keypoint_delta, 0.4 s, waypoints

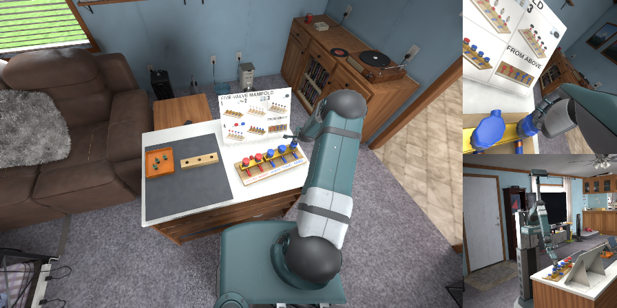R 356 827 642, 0 100 3, 32 -3 95, 0, tips 16 46 120, 23 55 123, 6 54 122. Base. Head 0 56. Camera 1746, 0 83 56, 100 0 0

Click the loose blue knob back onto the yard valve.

R500498498490500467508501520t499476506i502513503m501514506 B500500500 E499500
